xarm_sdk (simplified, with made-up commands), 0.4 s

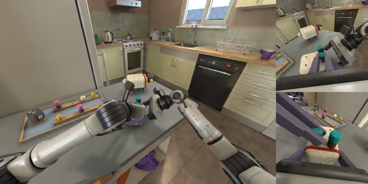R 586 -74 28, 29 77 -57, 94 -35 1, 102. L 561 -92 117, 75 -40 -53, -47 -88 0, 18. Base. Camera 156 -16 454, 83 -16 -53, -19 -98 0
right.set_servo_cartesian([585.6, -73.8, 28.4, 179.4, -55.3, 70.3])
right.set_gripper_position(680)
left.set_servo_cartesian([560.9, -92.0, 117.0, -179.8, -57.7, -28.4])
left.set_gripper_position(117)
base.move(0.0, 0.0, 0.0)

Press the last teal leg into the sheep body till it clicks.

right.set_servo_cartesian([585.6, -73.7, 27.0, 179.6, -55.0, 70.2])
right.set_gripper_position(615)
left.set_servo_cartesian([561.7, -92.0, 112.7, -179.1, -57.0, -28.9])
left.set_gripper_position(0)
base.move(-0.2, 0.0, 0.0)
